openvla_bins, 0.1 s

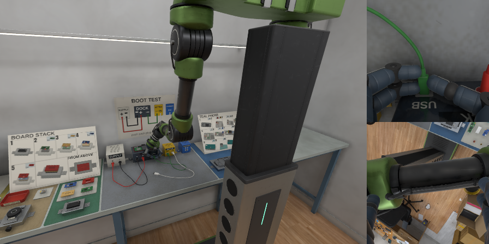R 551 -358 880, -29 96 2, 60 17 78, 126, tips 0 -75 146, 12 74 147, -12 74 147. L -206 253 1173, -2 94 35, -97 7 -24, 6, tips 0 7 128, 12 -16 130, -12 -15 131. Base. Camera 1525, 2 -94 -35

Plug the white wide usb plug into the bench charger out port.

128 128 128 128 128 128 255 128 128 128 128 128 128 128 128 128 128 128 127 128 128 128 0 128 128 128 128 128 128 128 128 128 128 128 128
